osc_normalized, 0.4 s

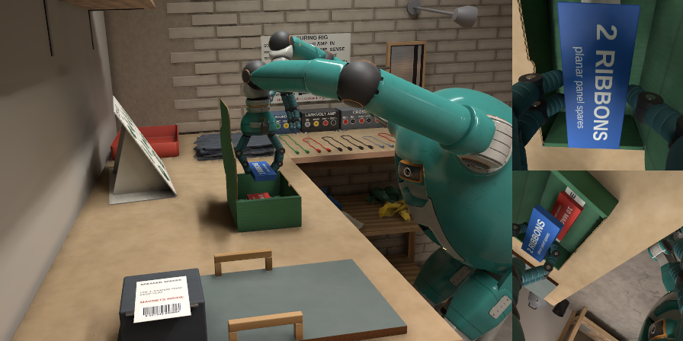R 469 -169 217, 12 43 -90, -72 -59 -37, 126, tips 0 -75 145, 12 74 147, -12 74 147. L 558 -7 124, 0 0 -100, 100 1 0, 50, tips 0 32 146, 12 -35 146, -12 -35 147. Base. Camera 749 1202 455, -14 -95 -27, -99 16 -3

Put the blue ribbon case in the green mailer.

[0.000, 0.000, 0.000, 0.000, 0.000, 0.000, -1.00, 0.000, 0.000, 0.000, 0.000, 0.000, 0.000, 0.000, 0.000, 0.000, 0.003, 0.001, -0.116, 0.000, 0.000, 0.000, 0.44, 0.000, 0.000, 0.000, 0.000, 0.000, 0.000, 0.000, 0.000, 0.000, 0.000, 0.000, 0.000]
